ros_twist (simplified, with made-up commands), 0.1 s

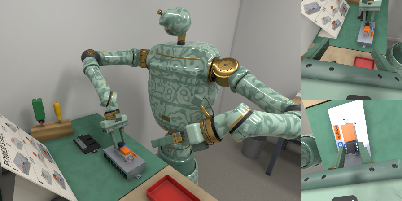R 438 -43 92, 3 36 -93, 99 -11 -1, 35. L 481 235 267, 20 -82 -54, -94 -1 -33, 110. Base. Camera 853 475 572, -71 -59 -38, -65 76 4

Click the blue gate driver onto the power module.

right_twist: {linear: {x: 0.001, y: 0.000, z: -0.044}, angular: {x: 0.00, y: 0.00, z: 0.00}}
right_gripper: {position: 0.026}
left_twist: {linear: {x: 0.000, y: 0.000, z: 0.000}, angular: {x: 0.00, y: 0.00, z: 0.00}}
left_gripper: {position: 0.110}
cmd_vel: {linear: {x: 0.000, y: 0.000}, angular: {z: 0.00}}
